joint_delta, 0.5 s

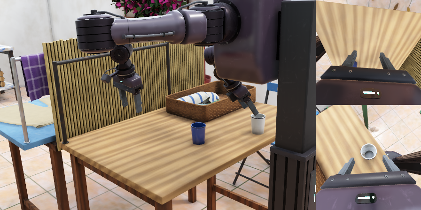R joints 102 14 -137 128 -71 8 134, 218 -222 110, -28 -48 -83, -87 50 0, 86. L joints 93 72 -96 123 -76 2 51, 402 246 203, 8 -18 -98, 100 0 8, 70. Torso joints 796. Camera -588 998 583, 72 -63 -29, -67 -74 -5

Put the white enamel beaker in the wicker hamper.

R431516443465527412475494 L498500499499502498499500 T502
